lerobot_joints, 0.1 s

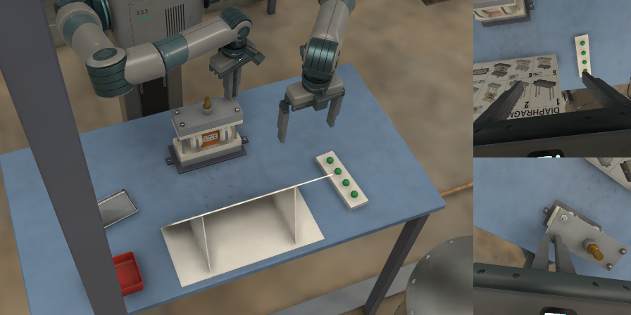R joints 111 3 -86 105 -69 90 -96, 434 103 1087, 0 -1 -100, 32 -95 1, 12. L joints 122 24 -109 66 118 -98 39, 700 196 1191, 0 0 -100, 0 100 0, 128. Torso joints 672. Base. Camera 1532 -394 2420, -53 26 -81, 39 92 3
{"right_j1.pos": 110.5, "right_j2.pos": 3.3, "right_j3.pos": -86.1, "right_j4.pos": 105.2, "right_j5.pos": -69.1, "right_j6.pos": 89.7, "right_j7.pos": -96.1, "right_grip.pos": 9, "left_j1.pos": 122.0, "left_j2.pos": 23.6, "left_j3.pos": -108.8, "left_j4.pos": 65.8, "left_j5.pos": 118.4, "left_j6.pos": -97.5, "left_j7.pos": 39.3, "left_grip.pos": 100, "t1.pos": 672.1, "forward.pos": 0.0, "left.pos": 0.0, "turn_left.pos": 0.0}

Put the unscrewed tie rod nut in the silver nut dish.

{"right_j1.pos": 111.0, "right_j2.pos": 3.3, "right_j3.pos": -85.6, "right_j4.pos": 104.8, "right_j5.pos": -68.6, "right_j6.pos": 90.1, "right_j7.pos": -96.2, "right_grip.pos": 5, "left_j1.pos": 122.0, "left_j2.pos": 23.6, "left_j3.pos": -108.8, "left_j4.pos": 65.8, "left_j5.pos": 118.4, "left_j6.pos": -97.5, "left_j7.pos": 39.3, "left_grip.pos": 100, "t1.pos": 672.2, "forward.pos": -0.1, "left.pos": -0.2, "turn_left.pos": 0.0}
